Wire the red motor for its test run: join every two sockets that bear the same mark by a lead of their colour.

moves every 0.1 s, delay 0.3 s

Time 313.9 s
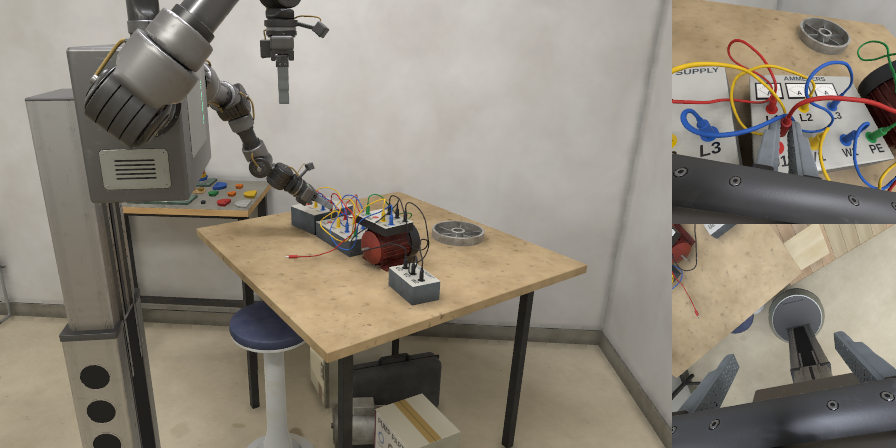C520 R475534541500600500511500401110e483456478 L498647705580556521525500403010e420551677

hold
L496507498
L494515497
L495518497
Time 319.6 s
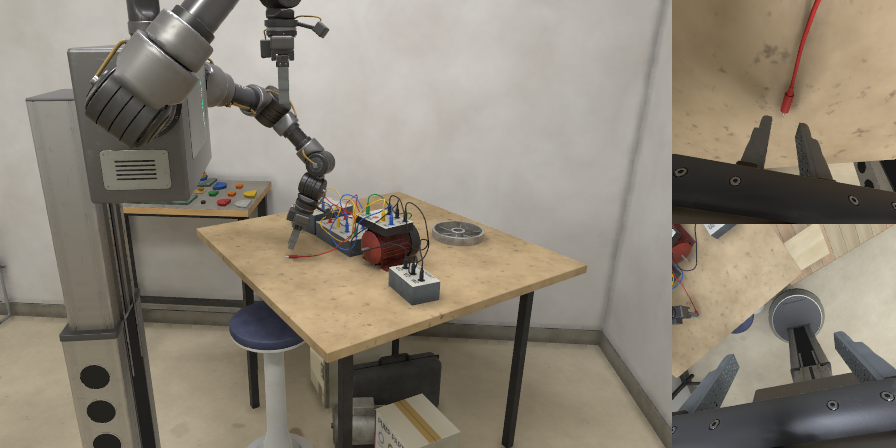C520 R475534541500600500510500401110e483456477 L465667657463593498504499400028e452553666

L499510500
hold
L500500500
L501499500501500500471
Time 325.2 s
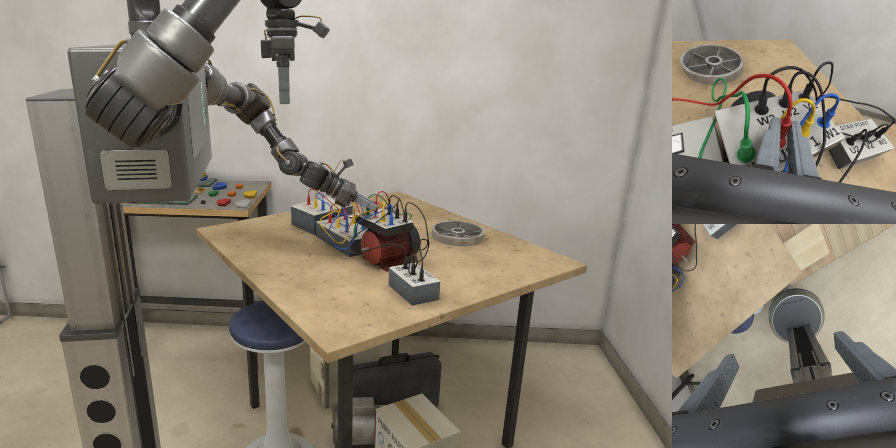C520 R475534541500600500510500401110e483456478 L534630649588547497497500400010e435552674

L500519499
L500525499
L502519499
hold
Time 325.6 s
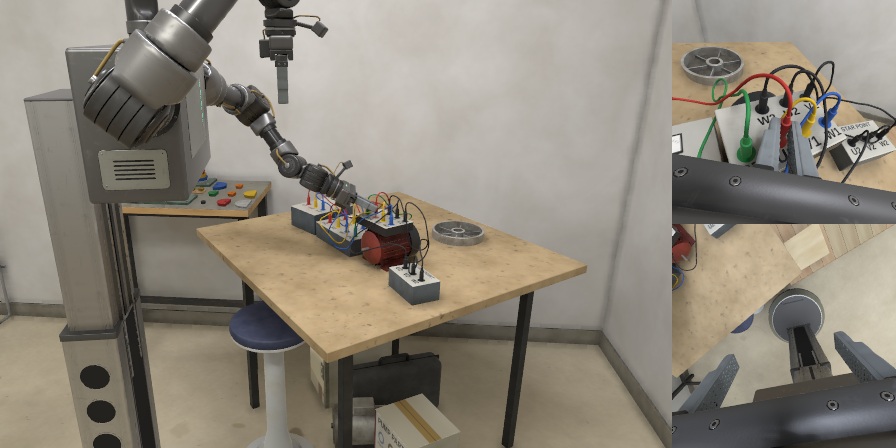C520 R474534540500600500511500401110e483456478 L534631649589545498498500400010e436554673

L500513499
hold
hold
L500515499
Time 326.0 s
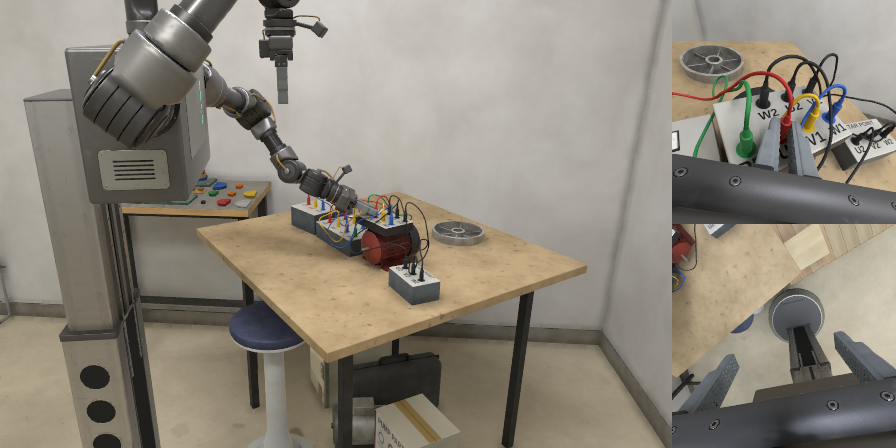C520 R474534540500600500511500401110e483456478 L535634649590544498498500400010e437557672

L500516499
L500517499
hold
hold
L501508499
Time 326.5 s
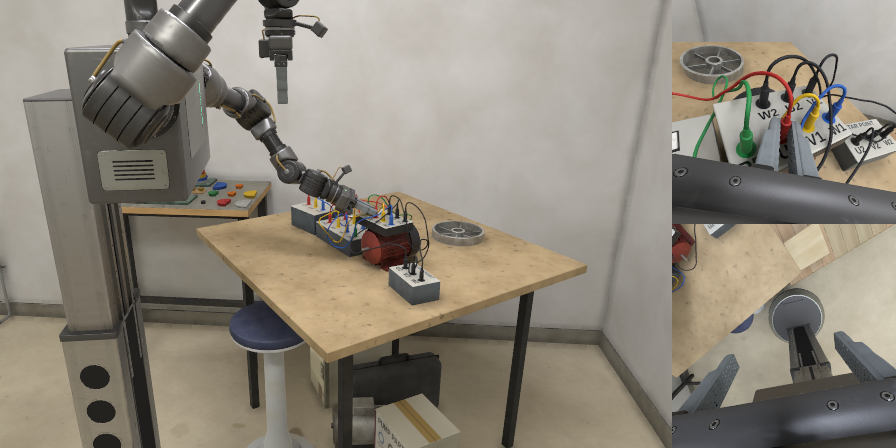C520 R474534540500600500511500401110e483456478 L535634649590543498498500400010e437557672

L501501499500501505515e502490503
L501499499
hold
hold
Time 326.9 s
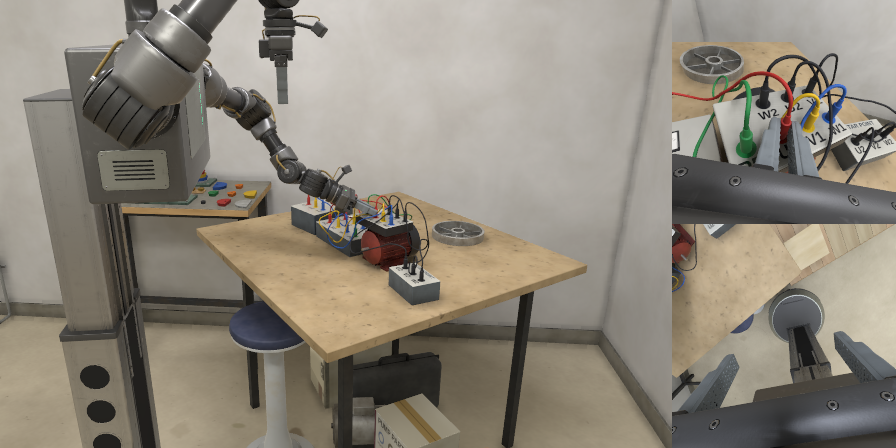C520 R474534540500600500511500401110e483456478 L535634649590544498498500400010e437557672

L497497499500500501503
L487487500500500502500
L475475501500500503500
L466465498500500507500
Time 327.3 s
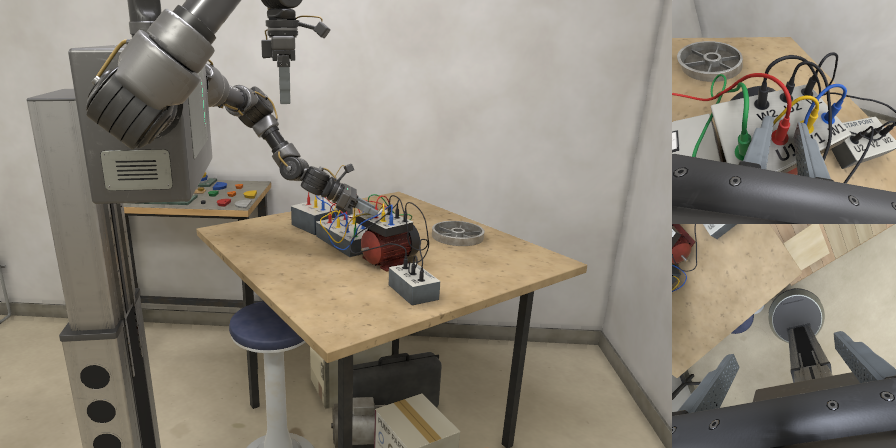C520 R475534541500600500510500401110e483456477 L535633648589546497497500400028e437554672

L462461491500500512540
L461466482500500517540
L460474475500501520540
L460483471500501521540
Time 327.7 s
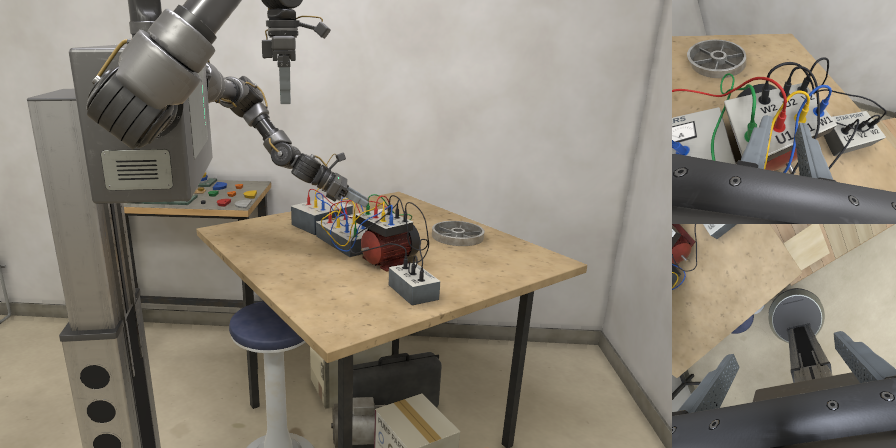C520 R475534541500600500510500401110e483456477 L525624648585552498497500400035e429547677

L459489470501501521540
L463494473501500518532
L469496477501500515500
L481498486
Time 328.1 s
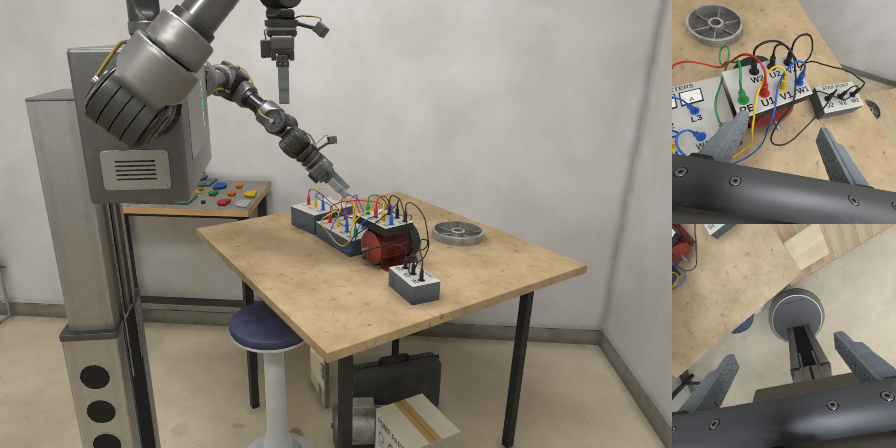C520 R475534541500600500510500401110e483456478 L510614639570572497497499400085e418536680

L492499493500500505500
hold
L501501500500500501500
hold
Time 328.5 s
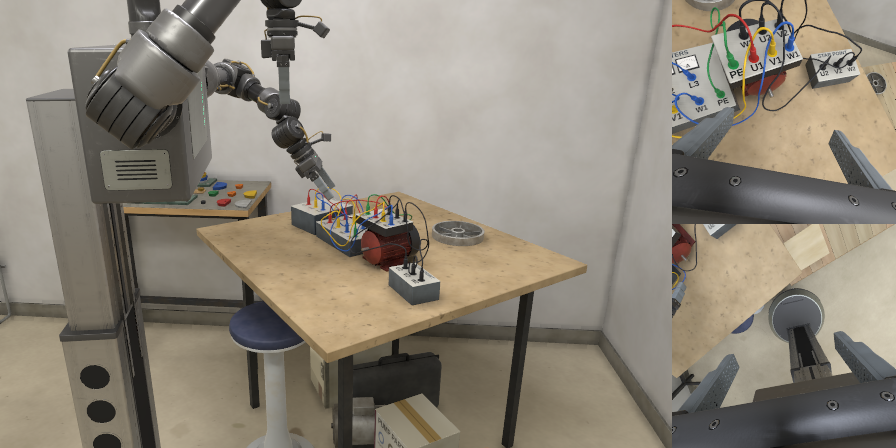C520 R475534541500600500511500401110e483456478 L499613631557582498497500400110e422533680

L500500500
hold
hold
hold
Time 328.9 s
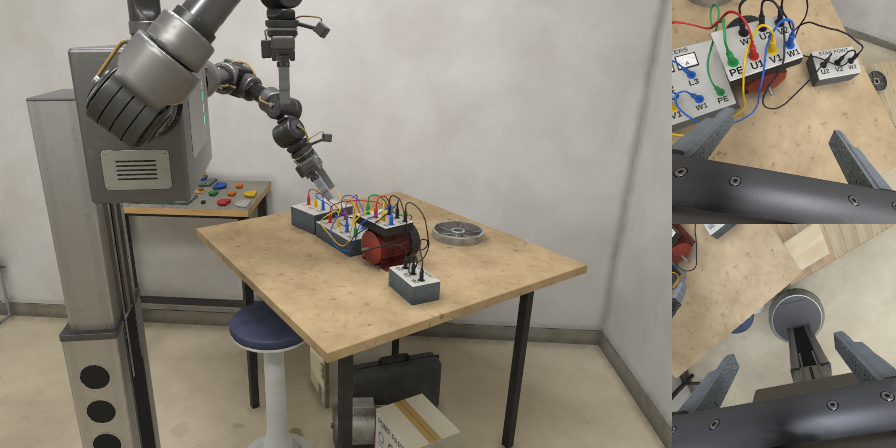C520 R475534541500600500511500401110e483456478 L499613631556583498497500400110e423533680

hold
hold
hold
hold
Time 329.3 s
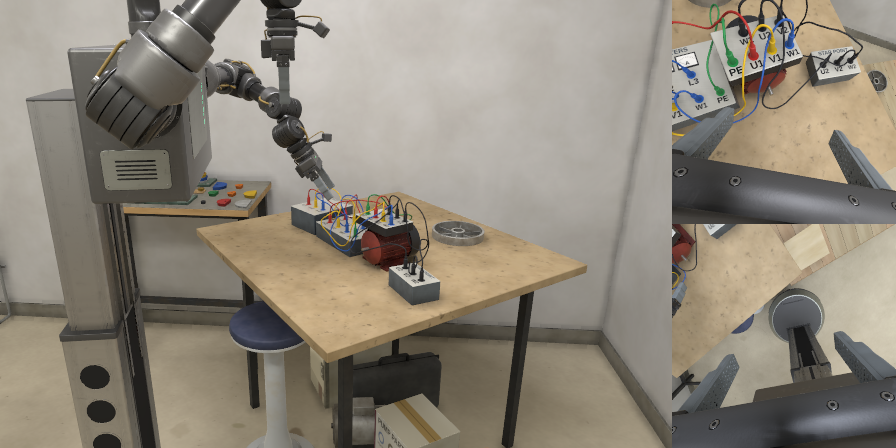C520 R475534541500600500511500401110e483456477 L499613631556583498497500400110e423533680

hold
hold
hold
hold
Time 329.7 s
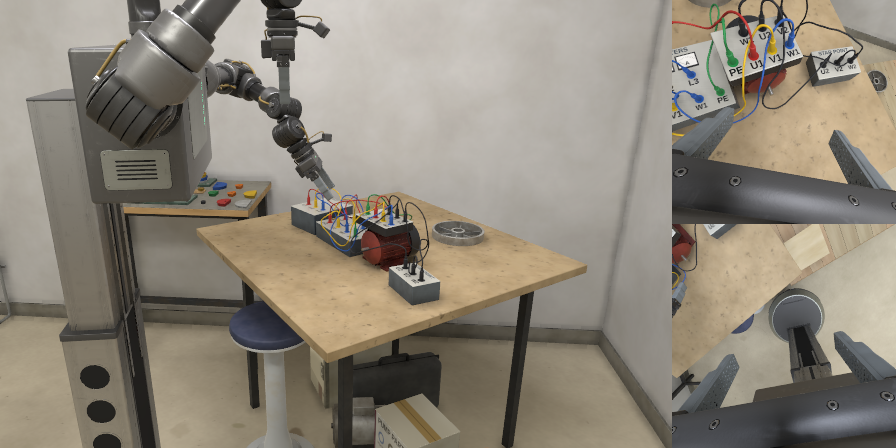C520 R475534541500600500510500401110e483456477 L499613631556583498497500400110e423533680

done
